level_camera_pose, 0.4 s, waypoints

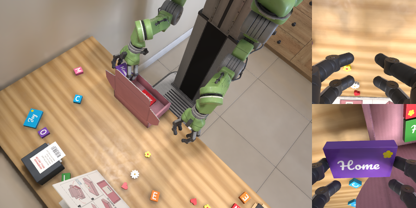R -29 1006 658, -32 93 -21, 56 1 -83, 83, tips 19 -53 146, 18 46 146, -18 44 146, -18 -43 146. L 240 1002 369, -21 95 -22, 72 0 -70, 28, tips 18 22 147, 18 -22 146, -18 -22 146, -18 22 146. Base. Camera 1140, 11 89 45, 99 -13 0
R493752415468593479556501417083t500500500i500500500m500500500r500500500 L560750342479595478572500430028t500500500i500500500m500500500r500500500 B500500500

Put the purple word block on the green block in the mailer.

R511756397473593474569500427068t500503501i500496500m500498500r500502500
